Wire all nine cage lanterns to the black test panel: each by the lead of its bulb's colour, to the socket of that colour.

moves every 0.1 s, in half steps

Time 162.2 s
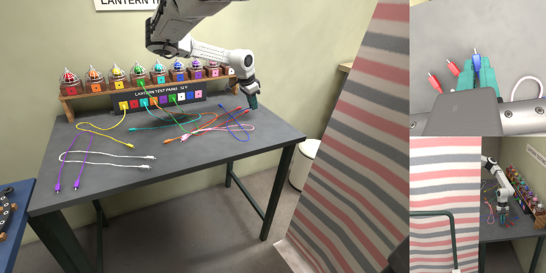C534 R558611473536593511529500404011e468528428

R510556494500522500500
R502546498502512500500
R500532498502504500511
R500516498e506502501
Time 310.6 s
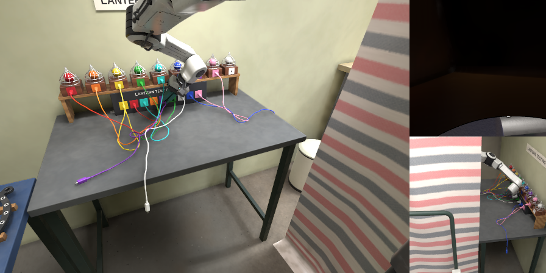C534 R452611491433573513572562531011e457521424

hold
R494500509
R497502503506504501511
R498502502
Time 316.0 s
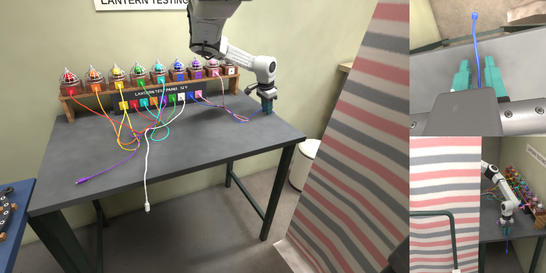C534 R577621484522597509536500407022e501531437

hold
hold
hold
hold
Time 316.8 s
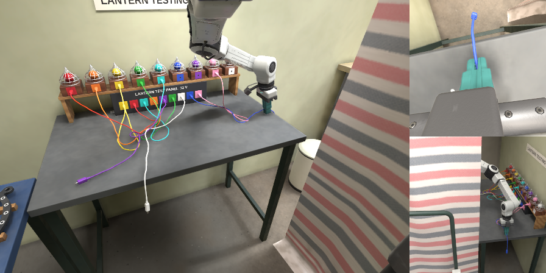C534 R577621484522597509536500407003e501531437

R502458502500492500500
R501434506500484500500e483456519
R498418508500476500500
R496408509500470500500
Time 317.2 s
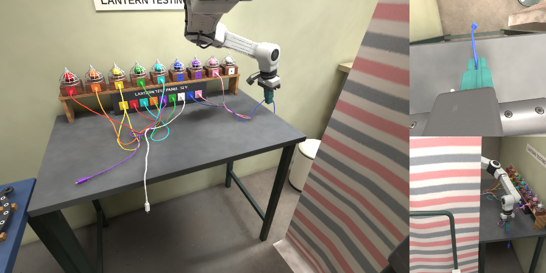C534 R577606485521597512549500413003e497523440

R495404511498466500500
R491404514498466500500e484440517
R489406514500468500500
R486416515500472500500
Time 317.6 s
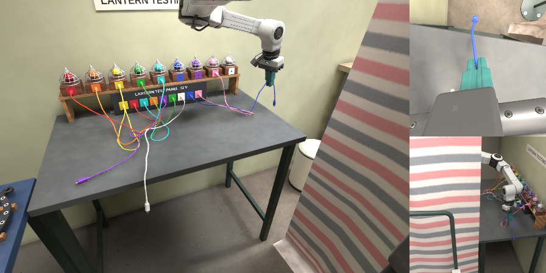C534 R575586488518597517569500427003e493510443

R486428515500480500500
R489444512500488500500
R492462506
R497482505
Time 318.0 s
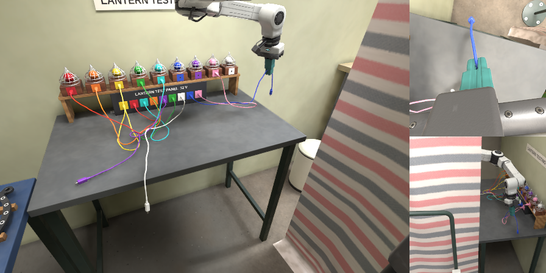C534 R573575490517597518574500433003e490504444

R500494502
hold
hold
hold
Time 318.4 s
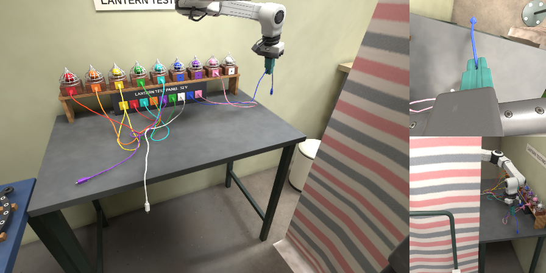C534 R573575491517597518574500433003e490504444

hold
hold
hold
hold
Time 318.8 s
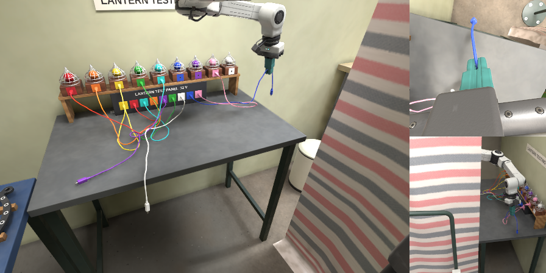C534 R573575491517597518574500433003e490504444

hold
R482502496500492500500e486492499
R465504492500480500500e470490495
R455504490502464498500e461494491
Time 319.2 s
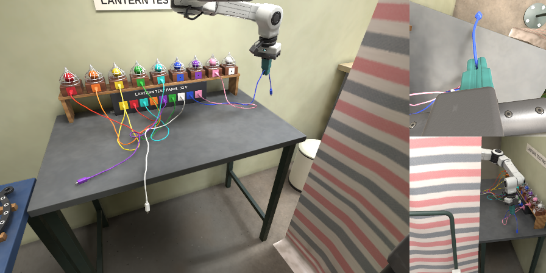C534 R568576490515597520580500441003e487503443

R454508487502448498500e467494492
R456512488502440498500
R460514489504436499500
R470522487504436501500
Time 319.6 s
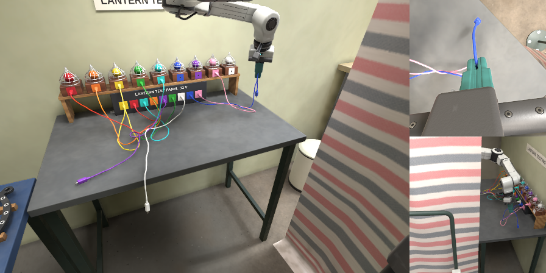C534 R559579487505596527598500481003e481503442

R479530483504436501500e510514500
R489538477504436501500e522518503
R497544469504442501500e524526501
R508556457502462500500e525534499
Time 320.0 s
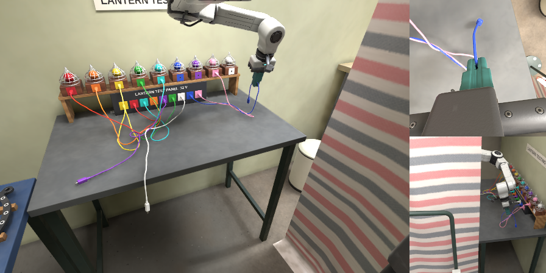C534 R557588481492595529597500524003e485507442

R514564450502482500500e519538496
R516568446e518542494
R518570447500498500500e518544492
R515574452e519544490
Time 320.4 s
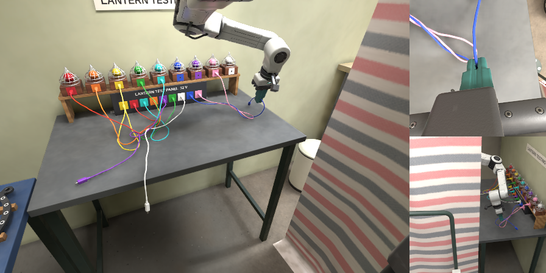C534 R561603470491595529596500529003e489516441

R514576456e519546488
R510570463e518546486
R509562469e515538487
R507546479
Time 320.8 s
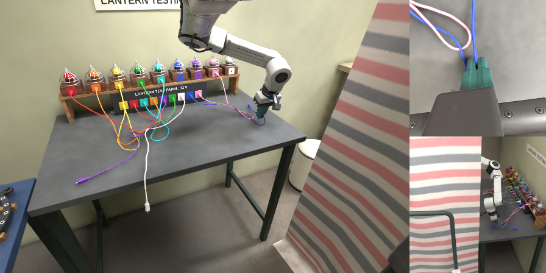C534 R563617463491595529596500529003e493525438

R505530487500500500519
R502514492
hold
hold
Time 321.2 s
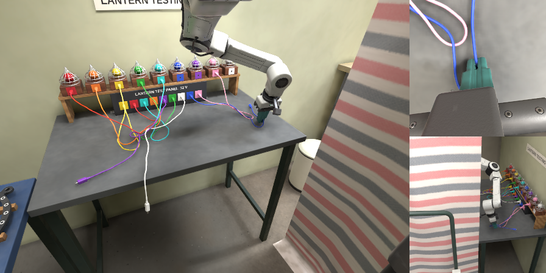C534 R563620462491595529596501529004e495528437

hold
hold
R500500500
hold
hold
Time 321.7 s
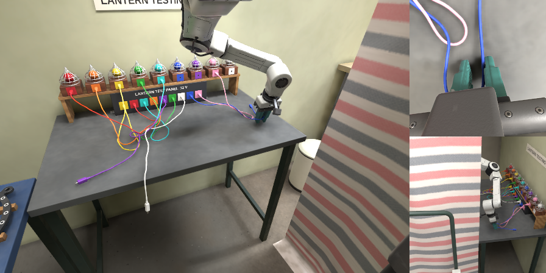C534 R563620462491595529596500529022e495528437

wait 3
R498500498
hold
hold
R500498500
hold
R500496500
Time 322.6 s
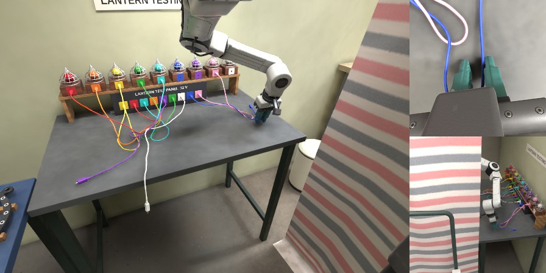C534 R563620462491595529596500529022e494528437

R500482500
R499464504502500500500
R496442516504500501500e489462514
R491426531504500501500e486450517
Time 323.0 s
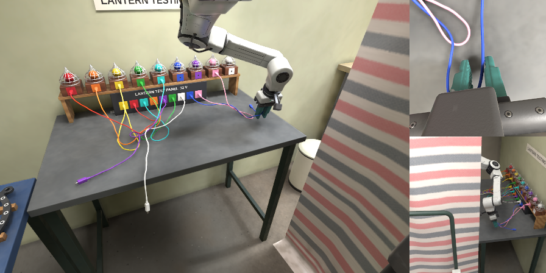C534 R563613463490595531596500529022e493524439

R484426554506500501500e482452514
R480438571506500501500e483454512
R479454573506500501500
R481468563
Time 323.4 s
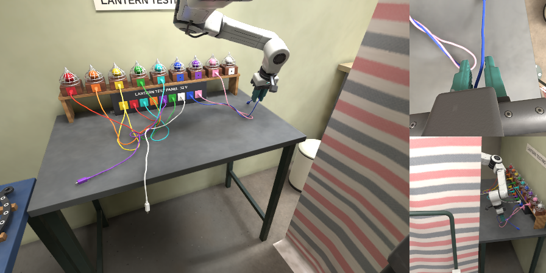C534 R559600476490593534596500529022e489514441

R485480548502500500500
R488488534502500500500
R494494517
hold
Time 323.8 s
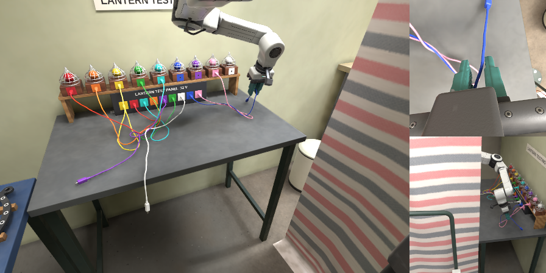C534 R556597484489593535596500529022e488513442

hold
hold
R504500491500500500528
R508500483
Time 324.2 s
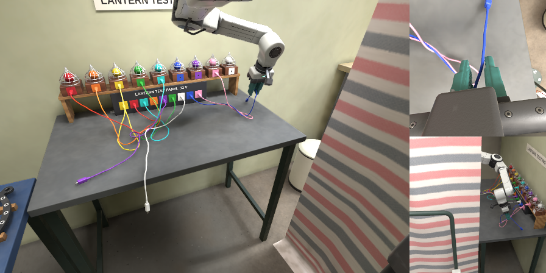C534 R557597483489593535596500529022e488513442

R509500477
R509500477
R506500485e505492503
Re505492503
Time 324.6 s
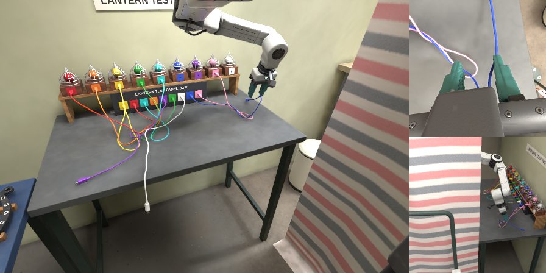C534 R558597479489593535596500529049e489513442

R500498500
hold
hold
hold
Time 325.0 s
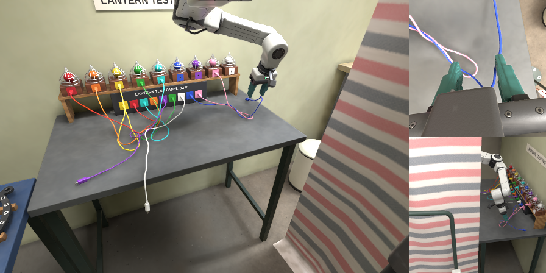C534 R558597479489593535596500529050e489512442

hold
hold
hold
hold
